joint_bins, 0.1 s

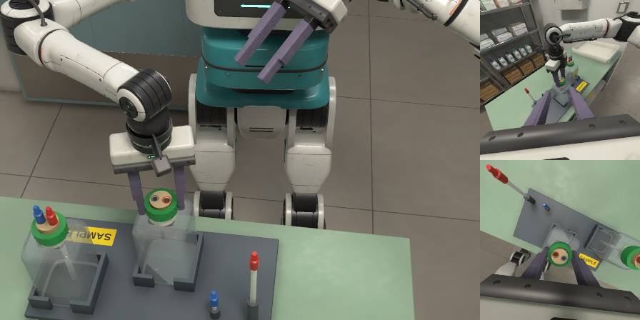R joints 100 35 -91 88 -82 96 42, 506 -178 208, 0 0 -100, 19 -98 0, 57. L joints 97 32 -54 139 -104 85 61, 359 -22 399, 56 -60 -57, -73 -68 0, 48. Torso joints 364. Camera 1167 -20 1088, -66 -2 -75, -3 100 0

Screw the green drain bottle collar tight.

129 126 126 126 128 129 168 94 128 128 128 128 128 128 128 95 128
